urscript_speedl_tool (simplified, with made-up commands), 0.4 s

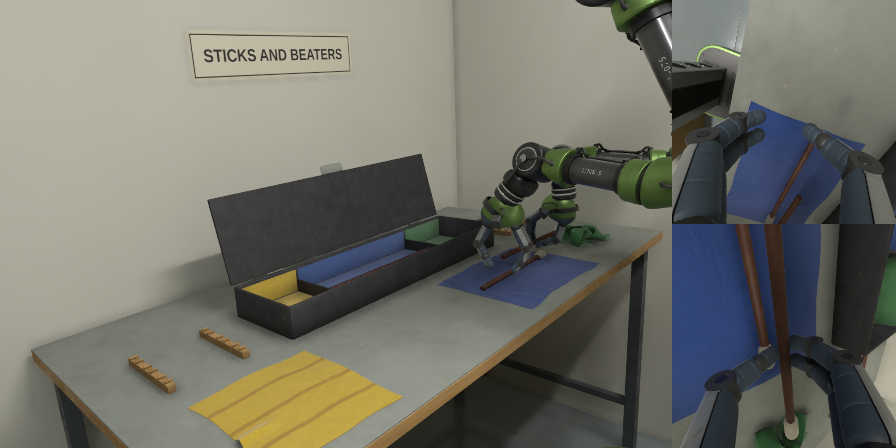R 518 433 1419, -37 83 41, -57 -55 61, 8, tips 0 -12 145, 12 13 146, -12 13 147. L 339 393 1128, 0 100 0, -85 0 52, 40, tips 0 29 145, 12 -28 146, -12 -28 147. Base. Camera 1295, -2 24 97, 100 8 0

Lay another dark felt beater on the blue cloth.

right: speedl(in_tool([0.138, -0.054, -0.003, 0.07, 0.01, -0.01]), a=5)
right: rq_move(255)
right: set_thumb([0.000, 0.000, 0.000])
right: set_index([0.000, 0.000, 0.000])
right: set_middle([0.000, 0.000, 0.000])
left: speedl(in_tool([0.000, 0.000, 0.000, 0.00, 0.00, 0.00]), a=5)
left: rq_move(175)
left: set_thumb([0.000, 0.000, 0.000])
left: set_index([0.000, 0.000, 0.000])
left: set_middle([0.000, 0.000, 0.000])
set_base([0.000, 0.000, 0.000])
